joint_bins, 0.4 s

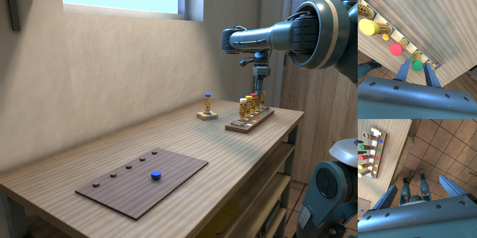R joints 116 35 -85 102 -65 104 -109, 399 -121 377, 0 0 -100, 0 -100 0, 110. L joints 86 27 -92 72 -92 85 -56, 561 152 132, 1 -1 -100, 98 -18 1, 38. Torso joints 474. Base. Camera -690 648 392, 95 -9 -29, -10 -100 0

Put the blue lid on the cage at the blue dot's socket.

128 128 128 128 128 128 128 255 137 139 132 141 133 138 130 88 128 128 128 128
